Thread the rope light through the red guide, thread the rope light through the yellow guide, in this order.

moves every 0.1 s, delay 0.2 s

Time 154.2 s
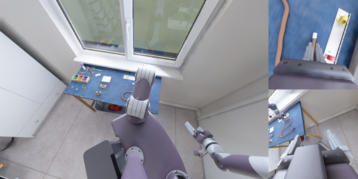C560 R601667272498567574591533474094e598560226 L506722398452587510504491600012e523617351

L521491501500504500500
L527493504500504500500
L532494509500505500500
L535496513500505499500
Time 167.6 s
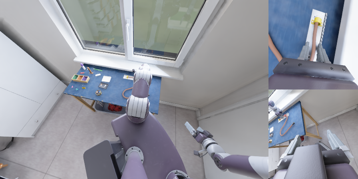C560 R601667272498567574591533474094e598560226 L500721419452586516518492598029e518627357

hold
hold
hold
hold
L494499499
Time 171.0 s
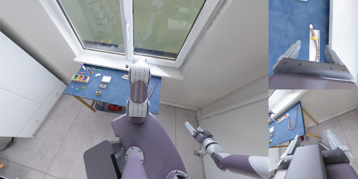C560 R601667272497567574591533474094e598560226 L487696413460587530538486591085e508595348

L498483486500505499500
L498492493
hold
hold
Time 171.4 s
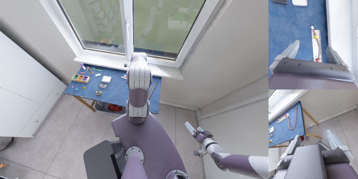C560 R601667272498567574591533474094e598560227 L486689407464587534544484588094e506586342

hold
L500498498
hold
hold
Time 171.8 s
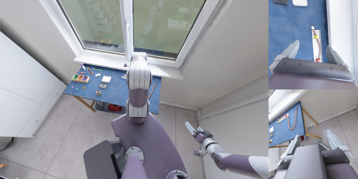C560 R601667272498567574591532474094e598560226 L486689407464587533544485588094e506586342

hold
hold
hold
hold
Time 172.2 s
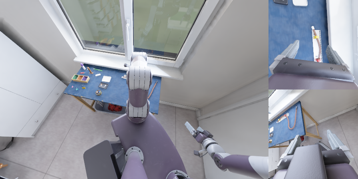C560 R601667272498567574591532474094e598560226 L486689407464587533544485588094e506586342

hold
hold
hold
hold
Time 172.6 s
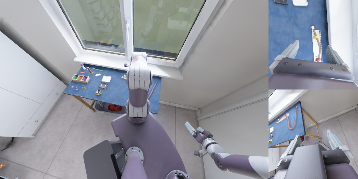C560 R601667272498567574591532474094e598560226 L486689407464587533544485588094e506586342

done
